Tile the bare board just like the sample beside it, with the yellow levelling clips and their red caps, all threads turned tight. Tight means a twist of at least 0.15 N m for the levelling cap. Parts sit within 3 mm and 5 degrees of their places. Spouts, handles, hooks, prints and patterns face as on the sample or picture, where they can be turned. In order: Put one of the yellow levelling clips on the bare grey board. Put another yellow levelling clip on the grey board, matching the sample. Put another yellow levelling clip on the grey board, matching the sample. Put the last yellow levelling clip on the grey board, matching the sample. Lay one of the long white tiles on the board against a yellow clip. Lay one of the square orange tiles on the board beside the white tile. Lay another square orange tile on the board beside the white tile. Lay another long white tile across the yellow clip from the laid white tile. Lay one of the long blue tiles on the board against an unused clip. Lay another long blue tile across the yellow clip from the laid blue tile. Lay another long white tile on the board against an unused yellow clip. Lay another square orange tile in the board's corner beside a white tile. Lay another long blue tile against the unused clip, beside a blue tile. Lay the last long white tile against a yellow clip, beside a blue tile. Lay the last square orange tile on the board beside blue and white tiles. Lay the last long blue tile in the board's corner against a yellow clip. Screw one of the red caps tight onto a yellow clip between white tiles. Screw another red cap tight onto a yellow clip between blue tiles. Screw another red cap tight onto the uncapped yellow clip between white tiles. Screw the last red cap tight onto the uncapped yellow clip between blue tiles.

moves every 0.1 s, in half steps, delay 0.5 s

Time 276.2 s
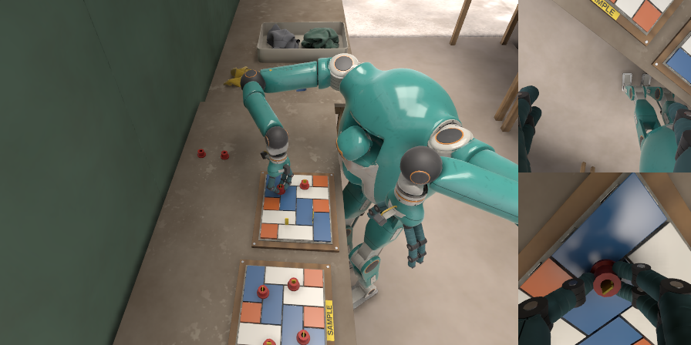C546 R507741453504600499577498564015t500483645i512516647m488516646e484677526 L570682361501600500453500588126t500575645i512426647m488426647e639645344

R502500500504600498500
R502500500504600500500
R502500500504600500500e500502500
R502500500502602500500
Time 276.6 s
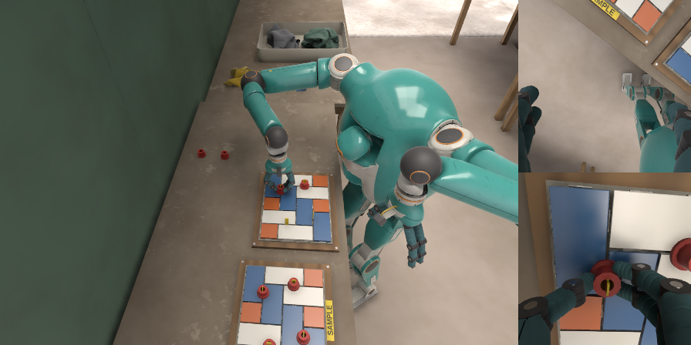C546 R507741453504600499600496494015t500483645i512516647m488516646e484679526 L570682361501600500453500588126t500575645i512426647m488426647e639645344

R502500500504602500500
R502500500504600498500
R502500498504596500500
R502500498502576500500
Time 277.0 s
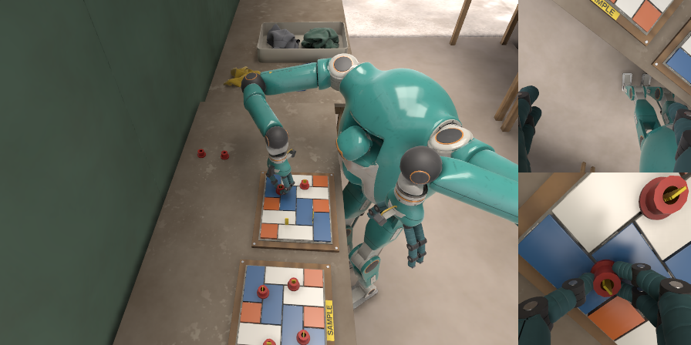C546 R507741453504600499569496428015t500483645i512516647m488516646e485681526 L570682362501600500453500588126t500575645i512426647m488426647e639645344

R502500500502554500500
R500500500502544500500
R500500498502542498500
R500500500502542498500
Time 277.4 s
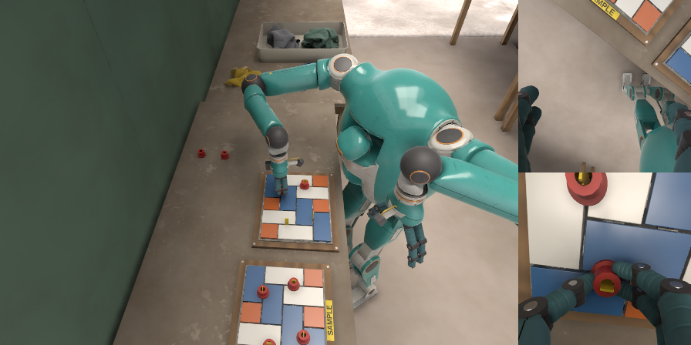C546 R508741453504600499501499400015t500483645i512516647m488516646e485682526 L570682362501600500453500588126t500575645i512426647m488426647e639645344

R500500500502542500500
R500500500502542500500e500498498
R500500500502542500500
R500502500502542498500
